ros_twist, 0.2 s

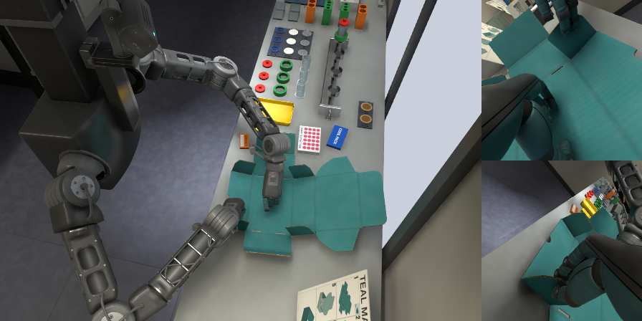R 414 -113 69, 18 0 -98, -2 100 -1, 0, tips 16 39 124, 24 52 126, 5 52 125, -10 40 61. L 512 16 -1, 1 0 -100, -2 100 0, 31, tips 15 -16 107, 16 -79 107, 6 -44 74, -10 -40 66. Base. Camera 530 -656 1178, -10 58 -81, 99 13 -2

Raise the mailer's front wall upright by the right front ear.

right_twist: {linear: {x: 0.095, y: 0.011, z: 0.019}, angular: {x: -0.01, y: -0.23, z: 0.01}}
right_gripper: {position: 0.000}
right_thumb: {thumb_x: 0.000, thumb_y: 0.000, thumb_z: 0.000}
right_index: {index_x: 0.000, index_y: 0.000, index_z: 0.000}
right_middle: {middle_x: 0.000, middle_y: 0.000, middle_z: 0.000}
right_ring: {ring_x: 0.000, ring_y: 0.003, ring_z: -0.008}
left_twist: {linear: {x: 0.000, y: 0.000, z: 0.000}, angular: {x: 0.00, y: 0.00, z: 0.00}}
left_gripper: {position: 0.035}
left_thumb: {thumb_x: 0.000, thumb_y: 0.000, thumb_z: 0.000}
left_index: {index_x: 0.000, index_y: 0.004, index_z: 0.005}
left_middle: {middle_x: 0.000, middle_y: 0.000, middle_z: 0.000}
left_ring: {ring_x: 0.000, ring_y: 0.000, ring_z: 0.000}
cmd_vel: {linear: {x: 0.000, y: 0.000}, angular: {z: 0.00}}
